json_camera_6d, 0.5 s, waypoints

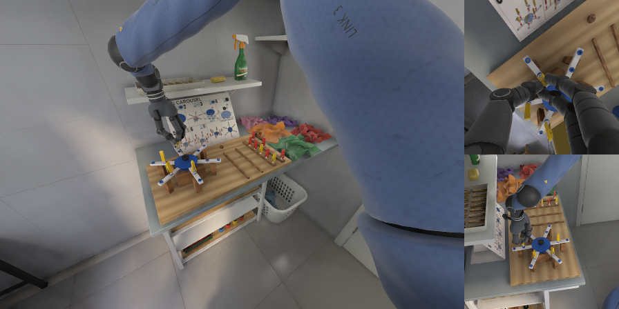R -257 -70 694, 13 78 62, 98 -2 -17, 0, tips 0 -8 176, 15 14 178, -15 3 174. Base. Head -10 35. Camera 516, 0 -82 -58
{"arm": {"position": [-0.257, -0.070, 0.694], "rotation": [0.120, -0.630, 0.767, 0.984, -0.024, -0.174], "gripper": 0.000, "thumb": [0.000, -0.008, 0.176], "index": [0.015, 0.014, 0.178], "middle": [-0.015, 0.003, 0.174]}, "base": [0.000, 0.000, 0.000], "head": [-0.171, 0.610]}

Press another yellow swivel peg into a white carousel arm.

{"arm": {"position": [-0.259, -0.065, 0.693], "rotation": [0.106, -0.654, 0.749, 0.985, -0.033, -0.168], "gripper": 0.000, "thumb": [0.000, 0.006, 0.169], "index": [0.015, -0.006, 0.170], "middle": [-0.015, -0.002, 0.172]}, "base": [0.000, 0.000, 0.000], "head": [-0.169, 0.611]}
